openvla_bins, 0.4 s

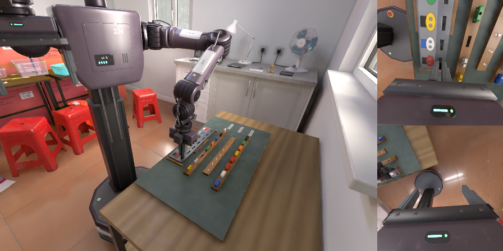R -310 -89 357, -3 86 51, -75 31 -58, 110. L -26 121 745, -4 86 51, 83 31 -46, 6. Base. Camera 536, 3 -86 -50

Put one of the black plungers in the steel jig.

128 128 128 128 128 128 255 128 134 132 128 128 128 14 128 128 128
